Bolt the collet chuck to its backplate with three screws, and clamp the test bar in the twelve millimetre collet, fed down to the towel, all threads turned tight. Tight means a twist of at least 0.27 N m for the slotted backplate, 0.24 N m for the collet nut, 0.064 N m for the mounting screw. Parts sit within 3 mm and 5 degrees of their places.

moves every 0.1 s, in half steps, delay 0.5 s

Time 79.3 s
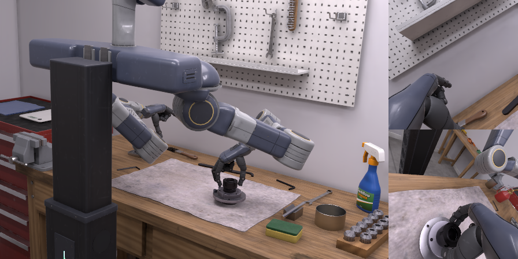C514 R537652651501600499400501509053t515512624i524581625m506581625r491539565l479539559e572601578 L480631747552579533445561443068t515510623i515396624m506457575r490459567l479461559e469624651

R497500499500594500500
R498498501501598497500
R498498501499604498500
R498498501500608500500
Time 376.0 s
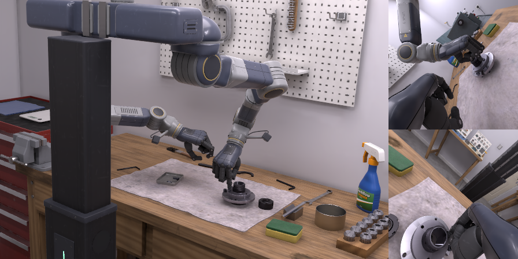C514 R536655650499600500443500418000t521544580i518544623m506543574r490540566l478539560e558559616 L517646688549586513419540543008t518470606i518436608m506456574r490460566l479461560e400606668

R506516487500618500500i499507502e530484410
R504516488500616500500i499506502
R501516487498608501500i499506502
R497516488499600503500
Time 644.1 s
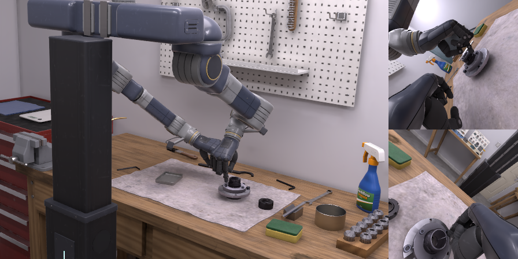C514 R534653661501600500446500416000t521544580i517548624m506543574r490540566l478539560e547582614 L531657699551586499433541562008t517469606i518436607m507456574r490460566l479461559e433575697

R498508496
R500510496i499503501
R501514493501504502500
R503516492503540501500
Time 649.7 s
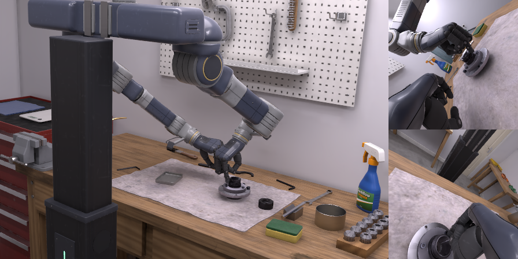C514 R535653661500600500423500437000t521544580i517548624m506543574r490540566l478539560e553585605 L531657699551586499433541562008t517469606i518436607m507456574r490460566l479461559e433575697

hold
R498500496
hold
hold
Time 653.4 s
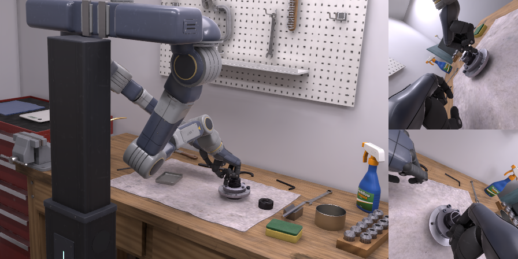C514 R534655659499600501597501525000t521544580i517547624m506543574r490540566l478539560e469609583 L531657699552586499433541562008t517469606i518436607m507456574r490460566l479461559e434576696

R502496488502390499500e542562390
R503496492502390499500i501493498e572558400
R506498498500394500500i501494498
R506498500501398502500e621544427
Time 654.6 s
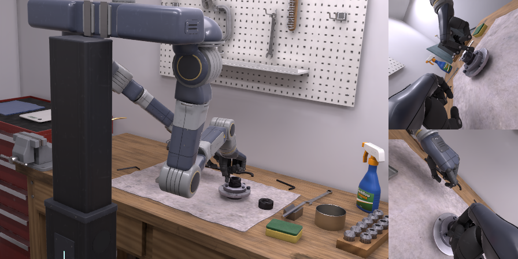C514 R535653659500600500538500592000t521544580i517548624m506543574r490540566l478539560e499619563 L532657699551586499433541562008t517469606i518436607m507456574r490460566l479461559e434575697

R506502500498392501500i500502501
R504500500499386503500
R501498502502386504500
R500498504501386502500
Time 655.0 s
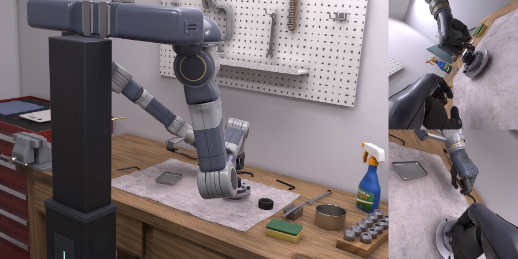C514 R535653658500600500495500600000t521544580i518546624m506543574r490540566l478539560e524616558 L531657699551586499433541562008t517469606i518436607m507456574r490460566l479461559e433576697

R497500503500386500500
R495500504500384500500e503436630
R495498504498384501500
R494498502500386500500
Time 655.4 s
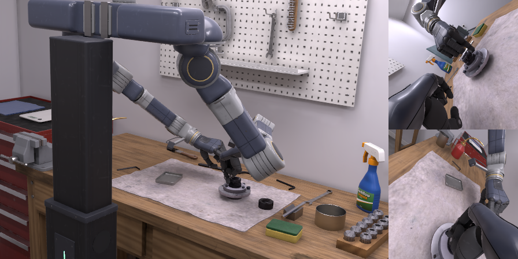C514 R536654659501600499424502565000t521544580i518547624m506543574r490540566l478539560e551602569 L532657699551586499433541562008t517469606i518436607m507456574r490460566l479461559e433576697

R491500499500386500500
R493498499500416500500e464468566
R496498500500464500500
R500500496
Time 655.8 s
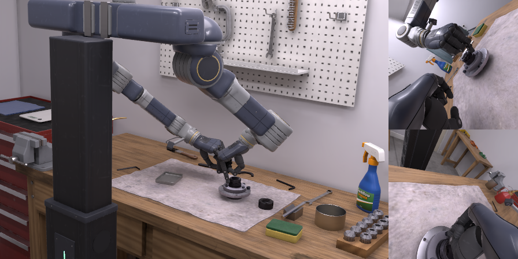C514 R536654660501600500402501482000t521544580i518548625m506543574r490540566l478539560e557589594 L531657699551586499433541562008t517469606i518436607m507456574r490460566l479461559e433575697

hold
R500500496500500500500
hold
hold
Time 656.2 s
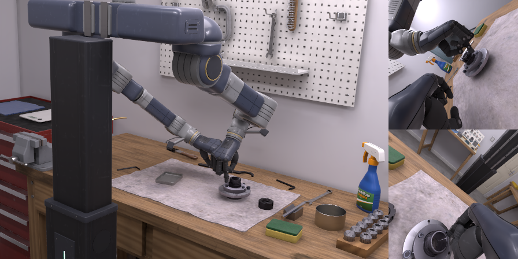C514 R534653661500600500443500418000t521544580i518548625m506543574r490540566l478539560e550580614 L531657699551586499433541562008t517469606i518436607m507456574r490460566l479461559e433575697

R497506499
R497512499
R499512498
R500510496
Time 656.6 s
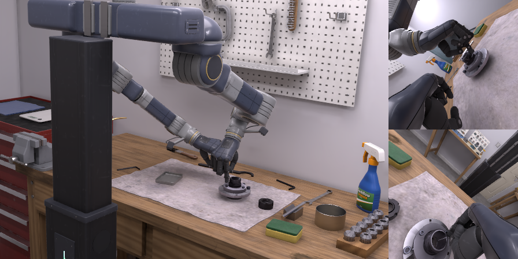C514 R535653661500600500446500416000t521544580i518548625m506543574r490540566l478539560e549579614 L532657699551586499433541562008t517469606i518436607m507456574r490460566l479461559e433575697

R501512493i499501500
R505516491499512498500
R509516490499554498500
R511516489502596499500i499503501
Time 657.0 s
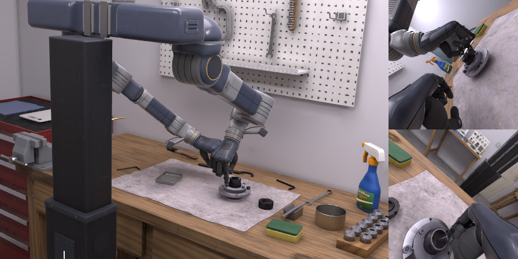C514 R534655661500600500446500416000t521544580i518548625m506543574r490540566l478539560e548580615 L531657699551586499433541562008t517469606i518436607m507456574r490460566l479461559e433575697

R511516489502612499500i499506502e541544404
R509514490500616500500e532548392
R506516489498618501500i499504501e512558381
R504516490500618500500i499504501e490564375
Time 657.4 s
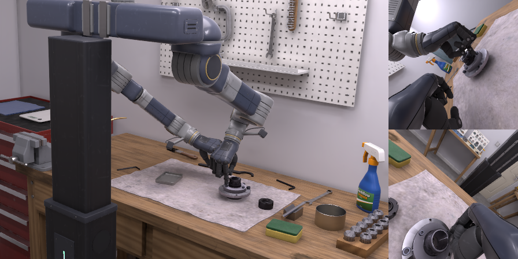C514 R534655661500600500443500418000t521544580i518545623m506543574r490540566l478539560e548580615 L531657699552586499433541562008t517469606i518436607m507456574r490460566l479461559e434575696

R503516490500616500500i499505502e467564377
R502516488497616499500i499504501e446564388
R500516489497618499500i499506502e423566402
R498518490498616501500i499506502e397566423
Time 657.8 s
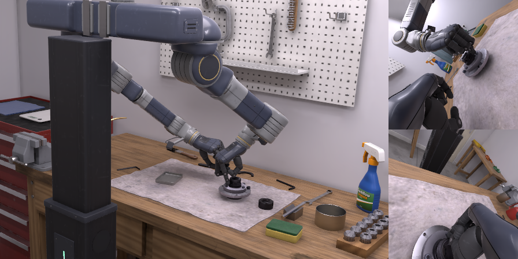C514 R535656660501600500402500482000t521544580i518545624m506543574r490540566l478539560e556589595 L531657699552586499433541562008t517469606i518436607m507456574r490460566l479461559e434576696

R497516493498608501500
R495518493498602501500i499506502
R496518495498600501500i499506502e341546502
R496518495496600500500e366526516
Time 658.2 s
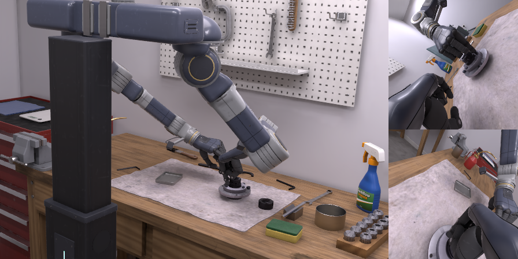C514 R536656659500600500423500564000t521544580i518546624m506543574r490540566l478539560e551602569 L531657699551586499433541562008t517469606i518436607m507456574r490460566l479461559e434576696

R496516495496600500500i498507502e398512526
R497516497498602501500i498508502e391504546
R497518497498606501500e360490576
R497518497496612502500e351468601
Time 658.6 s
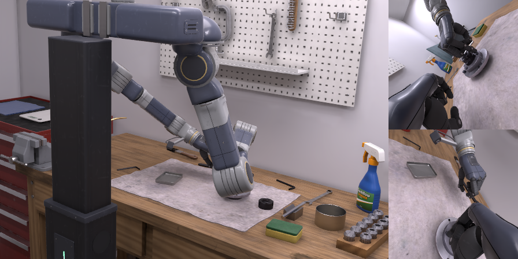C514 R535655659499600501496499600000t521544580i517546624m506543574r490540566l478539560e525615557 L531657699551586499433541562008t517469606i518436607m507456574r490460566l479461559e434576696

R495516498496616502500e376448620
R496516500498616501500e414438628
R498510501497602499500i498509503e454442616
R500494500499558498500i498510503e482464568
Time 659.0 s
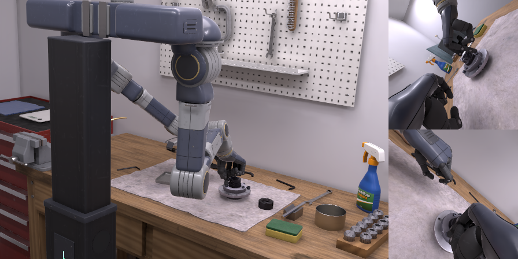C514 R535656659500600501566499575000t521544580i517546624m506543574r490540566l478539560e499619563 L531657699551586499433541562008t517469606i518436607m507456574r490460566l479461559e434576696

R501484497500504500500
R505488491500446500500
R504494488500404500500i499505501e541554395
R502496488502388499500i501495499e579562381
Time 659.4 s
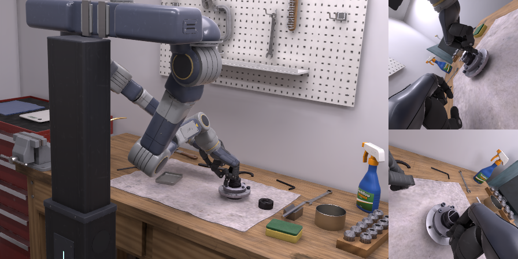C514 R534656659499600501600501500000t521544580i517546624m506543574r490540566l478539560e472609588 L531657699552586499433541562008t517469606i518436607m507456574r490460566l479461559e434576696

R506496493502386499500i501492498e613552389
R507498497501388502500e631534408
R506498500501394502500
R504500498501404502500e633500446
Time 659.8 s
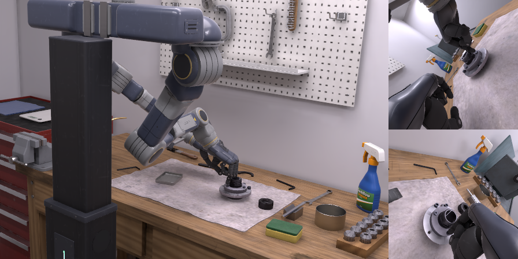C514 R534654659499600500600501493000t521544580i516555627m506543574r490540566l478539560e470607590 L531657700551586499433541562008t517469606i518436607m507456574r490460566l479461559e434576697

R501500497501412502500
R502498499501412502500
R503498497501406502500
R506498498502400504500
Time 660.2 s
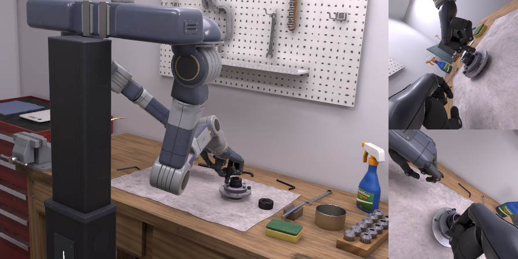C514 R535654658500600499570501571000t521544580i517549625m506543574r490540566l478539560e493618566 L531657699551586499433541562008t517469606i518436607m507456574r490460566l479461559e434575697

R506500500500394504500
R505500502499390503500
R502498506501386502500
R500498504502386504500
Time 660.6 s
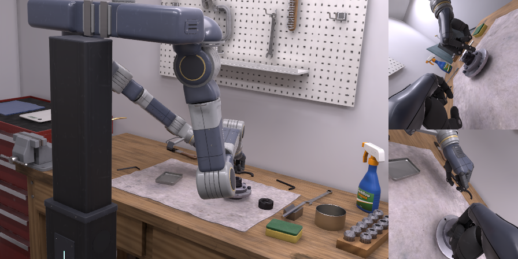C514 R535654658501600499507501600000t521544580i517548625m506543574r490540566l478539560e523616557 L531657699551586499433541562008t517469606i518436607m507456574r490460566l479461559e434575697

R497498503501386502500
R495498504501384502500
R493498505500384500500e491436633
R493498505500386500500e475438625
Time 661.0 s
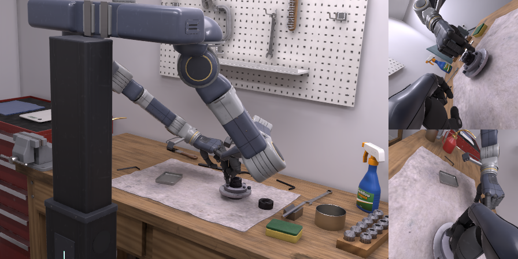C514 R537654659501600498425502566000t521544580i517548625m506543574r490540566l478539560e555598571 L532657699551586499433541562008t517469606i518436607m507456574r490460566l479461559e434575697

R494498502500386500500e456450611
R492498501500394500500
R493498499500434500500
R498498496500476500500
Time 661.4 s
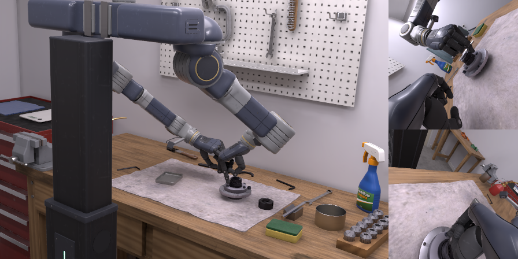C514 R536654660500600499400500495000t521544580i517548625m506543574r490540566l478539560e558589591 L532657699551586499433541562008t517469606i518436607m507456574r490460566l479461559e433575697

hold
hold
hold
hold
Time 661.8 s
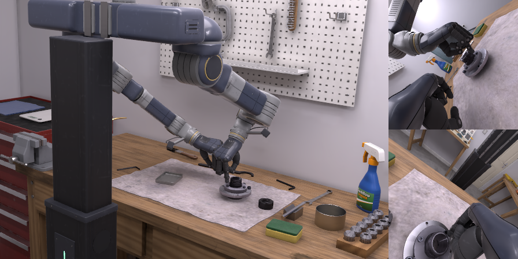C514 R535653662500600500443500418000t521544580i517548625m506543574r490540566l478539560e549578615 L531657699551586499433541562008t517469606i518436607m507456574r490460566l479461559e433575697

hold
Re492508501
R498500496
R498502496e489514500
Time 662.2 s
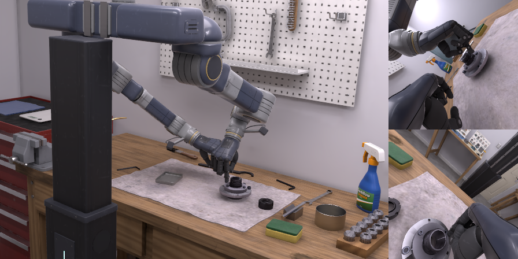C514 R535653661500600500447500415000t521544580i517548625m506543574r490540566l478539560e549578615 L531657699551586499433541562008t517469606i518436607m507456574r490460566l479461559e433575697

R503508497e490510502
R505512496e491502506
R503510497e494498507
R500510496
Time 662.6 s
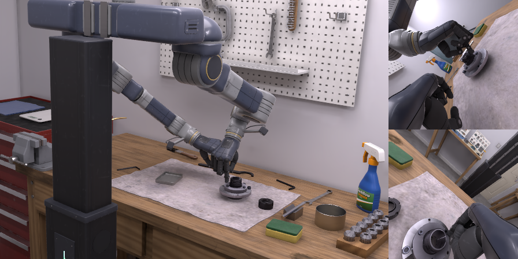C514 R535653661500600500447500415000t521544580i517548625m506543574r490540566l478539560e549579615 L531657699551586499433541562008t517469606i518436607m507456574r490460566l479461559e433575697

R500514494
R503518490502512499500
R507518491502554499500
R510518492499596498500
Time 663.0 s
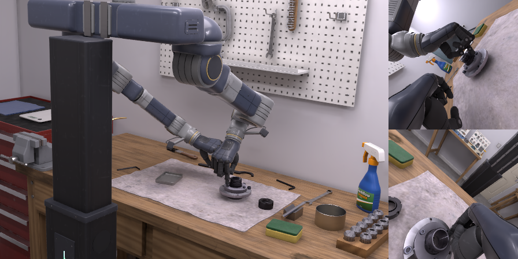C514 R535655661500600500447500415000t521544580i517548625m506543574r490540566l478539560e548581615 L531657699551586499433541562008t517469606i518436607m507456574r490460566l479461559e433575697

R511518489499614498500i499505502
R511516489500618500500
R508516488500618500500i499506502e506562381
R504518490500616500500e485562379
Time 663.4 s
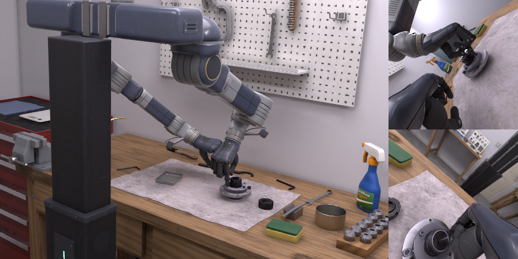C514 R535655661500600500444500417000t521544580i518545624m506543574r490540566l478539560e548581614 L531657699552586499433541562008t517469606i518436607m507456574r490460566l479461559e433576697

R502518488500616500500i499505502e461566382
R500518489497616499500i499506502
R498518490497616499500i499507502
R498518490498616501500
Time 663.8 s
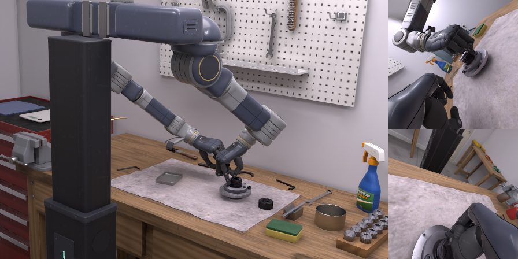C514 R536656660501600500402500482000t521544580i518545623m506543574r490540566l478539560e555591595 L531657699551586499433541562008t517469606i518436607m507456574r490460566l479461559e434576696

R497518493498610501500i499507502
R496518495498604501500i499507502
R494516496498602501500
R494516496498602501500i499508502
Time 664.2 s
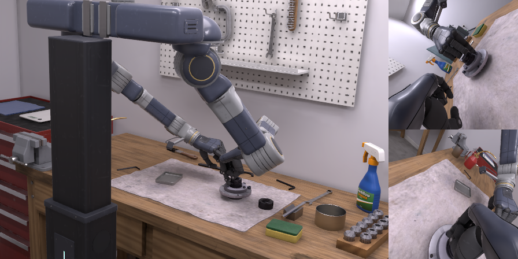C514 R537656659500600500431501572000t521544580i518546624m506543574r490540566l478539560e543608565 L531657699551586499433541562008t517469606i518436607m507456574r490460566l479461559e434576696

R496518495496598500500e371500533
R496518495496592500500
R497514499498586501500
R497502497498556501500i499508502
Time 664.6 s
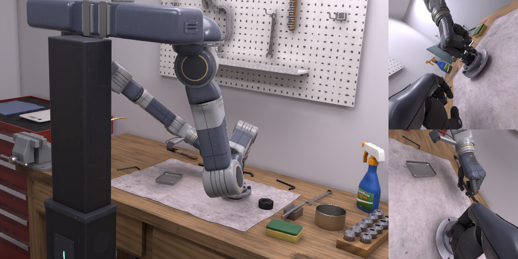C514 R536656659499600501506499600000t521544580i517546624m506543574r490540566l478539560e510618560 L531657699551586499433541562008t517469606i518436607m507456574r490460566l479461559e434576696

R498488496498518501500
R502488495500466500500i499508502
R502492495500424500500i499504501e603528441
R504494494502420499500i499500500
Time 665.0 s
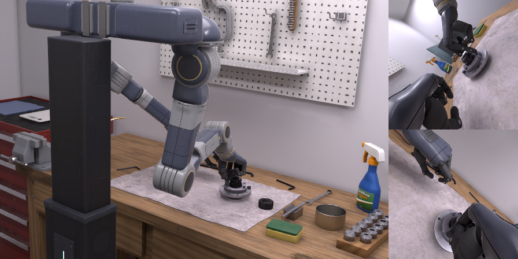C514 R536656658500600501564500577000t521544580i518546624m506543574r490540566l478539560e489618567 L531657699551586499433541562008t517469606i518436607m507456574r490460566l479461559e434576696

R501498493502440499500i500498500e620508451
R501498497501458502500
R501500497501464502500e586492478
R496496502501462502500
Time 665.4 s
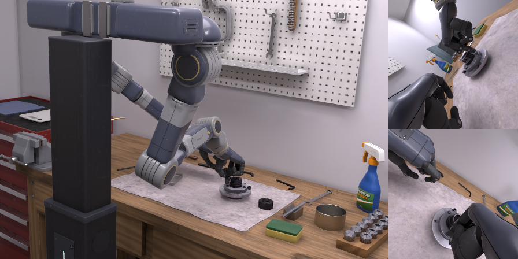C514 R535654659499600500574501568000t521544580i517550625m506543574r490540566l478539560e482616571 L531657700551586499433541562008t517469606i518436607m507456574r490460566l479461559e434576697

R500500496500464500500
R500500496500452500500i500499500
R501502497501426502500
R504500498501404502500
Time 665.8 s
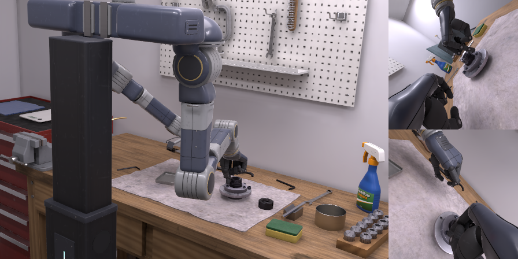C514 R536654658500600499535501594000t521544580i517548625m506543574r490540566l478539560e508619560 L532657699551586499433541562008t517469606i518436607m507456574r490460566l479461559e433575697

R504498500501394502500
R503498503501388502500
R502496506501386502500i500501500
R499496507501386502500
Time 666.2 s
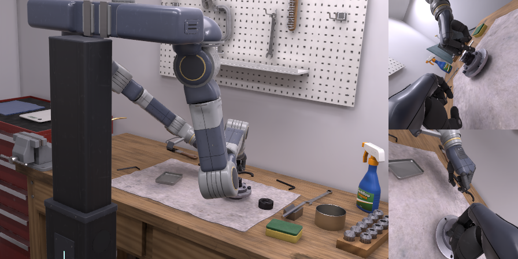C514 R536654658500600499503501600000t521544580i517548625m506543574r490540566l478539560e523616557 L531657699551586499433541562008t517469606i518436607m507456574r490460566l479461559e434575697

R496498506501384502500i500501500
R493498505501384502500
R493496505500386500500i500502501
R493498505502386499500i500502501e471444620
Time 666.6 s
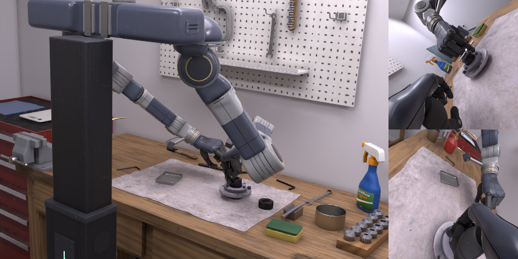C514 R537654658500600498432501573000t521544580i517547624m506543574r490540566l478539560e551602566 L532657699551586499433541562008t517469606i518436607m507456574r490460566l479461559e434576696

R493500503500386500500e457450608
R492498501500396500500e455464585
R496498500500438500500
R498498496
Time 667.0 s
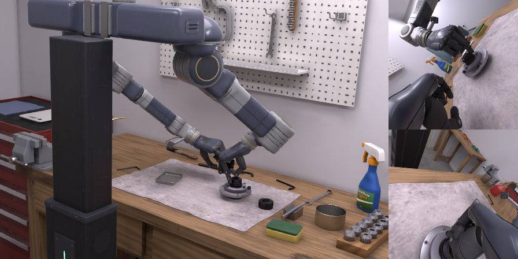C514 R537654660500600499400500493000t521544580i518546624m506543574r490540566l478539560e558589591 L531657699551586499433541562008t517469606i518436607m507456574r490460566l479461559e433575697

hold
hold
R501500497500500500500
hold
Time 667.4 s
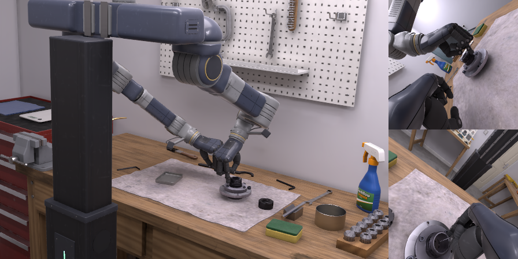C514 R536654661500600500439500421000t521544580i518548624m506543574r490540566l478539560e550580613 L531657699551586499433541562008t517469606i518436607m507456574r490460566l479461559e433575697

hold
R497498497e493510499
Re490516497
R498502496
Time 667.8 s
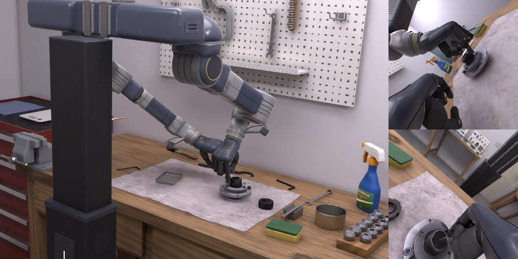C514 R536654661500600500445500416000t521544580i518548625m506543574r490540566l478539560e549579615 L531657699551586499433541562008t517469606i518436607m507456574r490460566l479461559e433575697

R498508496
R498512496
R498510496
R498508496
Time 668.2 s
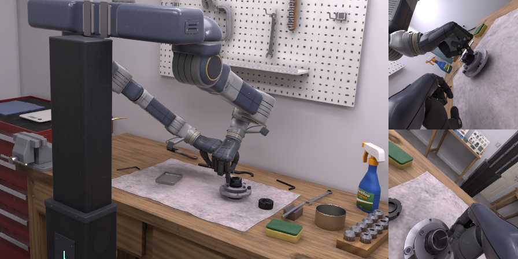C514 R535654662500600500446500416000t521544580i518548625m506543574r490540566l478539560e549580615 L531657699551586499433541562008t517469606i518436607m507456574r490460566l479461559e433576697

R501514493i499501500
R505516491502514499500
R507516491502558499500
R510516492500598500500i499506502
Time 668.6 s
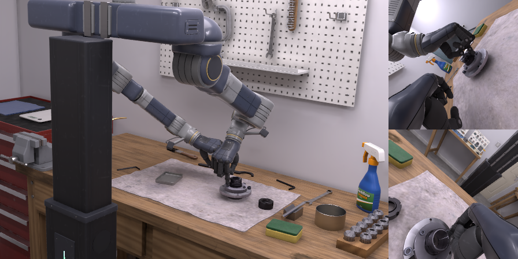C514 R535655661500600500446500416000t521544580i518547624m506543574r490540566l478539560e547582615 L531657699551586499433541562008t517469606i518436607m507456574r490460566l479461559e433575697

R509516490500614500500
R509516490500618500500i498507502
R508516488500618500500i499504501
R504516490500618500500i499505502e477566380
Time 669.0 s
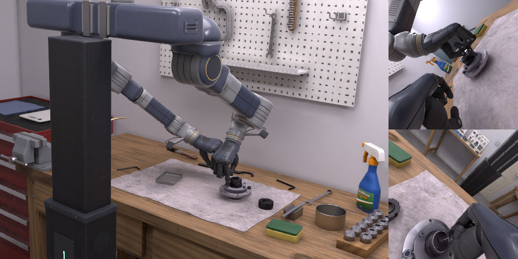C514 R535656661500600500442500418000t521544580i518544623m506543574r490540566l478539560e548582613 L531657699552586499433541562008t517469606i518436607m507456574r490460566l479461559e433576697

R503516490498618501500i499504501
R502518488497616499500
R500518489497616499500i499505502
R497516493498616501500i499506502
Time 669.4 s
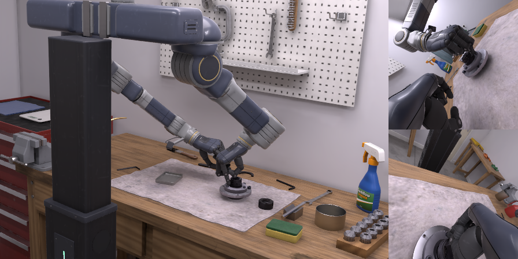C514 R536656660500600500401500484000t521544580i518545624m506543574r490540566l478539560e554593594 L531657699551586499433541562008t517469606i518436607m507456574r490460566l479461559e434576697

R497516493498614501500
R498516494498608501500
R496516495498598501500i499506502
R496516495496588500500i498507502
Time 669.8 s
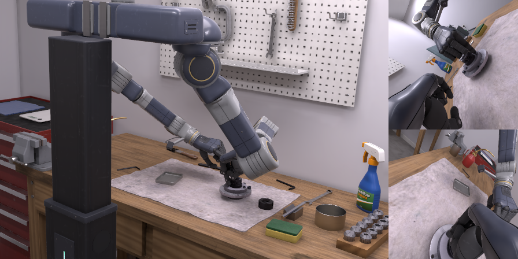C514 R537656659500600500425500567000t521544580i518546624m506543574r490540566l478539560e544607569 L531657699551586499433541562008t517469606i518436607m507456574r490460566l479461559e434576697

R496516495496582500500
R496516495498574501500
R496516495498568501500i498508502
R498516496498564501500
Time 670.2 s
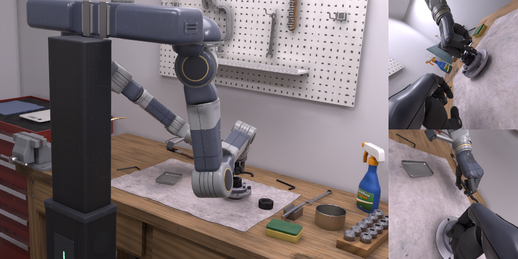C514 R536656659499600501501499600000t521544580i517546624m506543574r490540566l478539560e513618561 L531657699551586499433541562008t517469606i518436607m507456574r490460566l479461559e434576696

R499504498498544501500i498508502
R498488496
R500486494498480501500i498509502
R500492494500448500500i499504501
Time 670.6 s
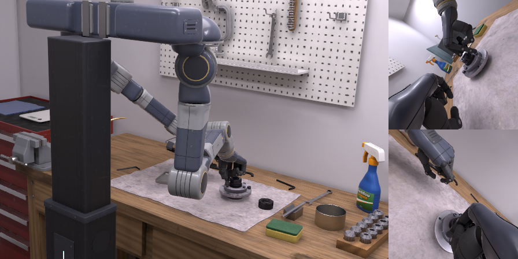C514 R536656659500600501559499581000t521544580i517546624m506543574r490540566l478539560e502619562 L531657699551586499433541562008t517469606i518436607m507456574r490460566l479461559e434576696

R500496494501432502500i500499500
R501496497502424499500i500497499
R504498498502420499500
R506500498500418500500
